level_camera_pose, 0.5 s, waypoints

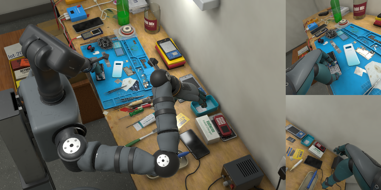R 130 1050 846, 0 100 0, 92 0 38, 96, tips 15 -12 123, 21 106 124, 4 106 125, -13 107 122, -28 104 102. L -219 1321 1261, 30 95 5, 19 -1 -98, 13, tips 15 -27 124, 15 -67 125, 7 -44 67, -10 -41 60, -22 -40 55. Camera 2121, -1 76 65, 100 1 0
R533762461500600500592500538096t500500500i500500500m500500500r500500500l500500500 L445830565530595505519499402013t500500500i500500500m500500500r500500500l500500500

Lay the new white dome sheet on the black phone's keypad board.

L444834569530595503513499401000t500496499i500505499
